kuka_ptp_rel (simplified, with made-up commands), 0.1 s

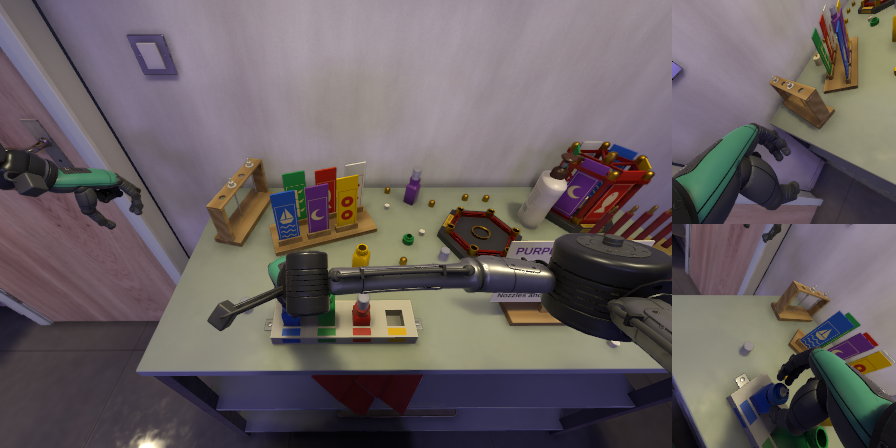R joints 69 21 -91 114 29 -79 71, 382 88 897, 1 -2 -100, 90 43 0, 36, tips 15 21 124, 24 71 125, 6 73 126, -10 41 60, -22 40 54. L joints 39 62 -21 75 85 -68 -37, 543 459 967, 1 0 -100, -86 50 -1, 38, tips 15 -20 125, 23 -74 125, 6 -73 125, -10 -40 66, -21 -39 60. Torso joints 302. Base. Head 0 40. Camera 114 0 1361, 72 0 -70, 0 -100 0

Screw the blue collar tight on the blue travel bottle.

R: PTP_REL {A1 2.09, A2 2.18, A3 -0.91, A4 -1.26, A5 7.78, A6 8.84, A7 -13.88}
R: GRIP(35.2)
L: GRIP(37.7)
